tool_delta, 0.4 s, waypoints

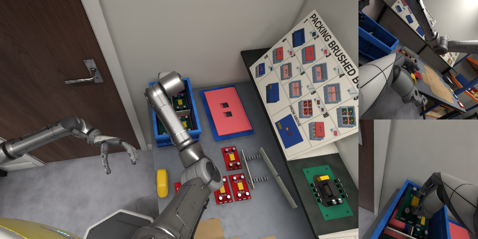R -72 822 598, -10 99 3, -12 -4 99, 15, tips 15 28 134, 17 70 135, 7 49 68, -11 47 60. L -219 813 247, 37 20 -91, -92 0 -38, 81, tips 11 -2 134, 24 -100 135, 6 -99 135, -11 -100 132. Base. Camera 1766, 0 88 48, 100 0 0

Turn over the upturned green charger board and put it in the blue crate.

R494499542498509502485t501508498i500494499m500500500r500500500 L500500500500500500501t500500500i500500500m500500500r500500500 B500500500
